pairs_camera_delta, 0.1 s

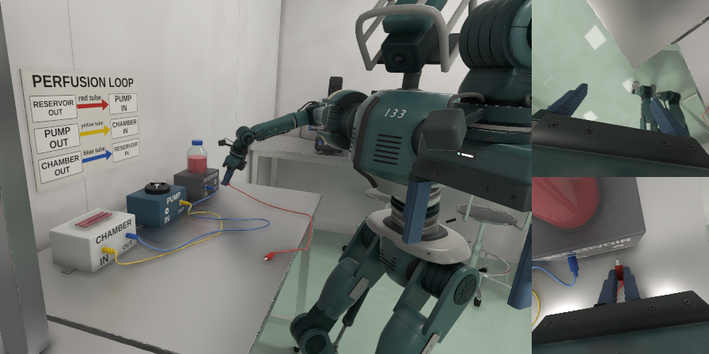R -161 18 1361, -40 85 35, 28 -25 93, 12. L 193 81 337, -5 96 28, -39 -27 88, 110. Base. Camera 454, 5 -96 -27

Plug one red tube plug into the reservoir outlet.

R: position x=-10 y=-4 z=+9 rotation rx=-0.2 ry=-0.2 rz=-0.6 grip=-12 | L: position x=+0 y=+0 z=+0 | base forward=+0 left=+0 turn_left=+0.0
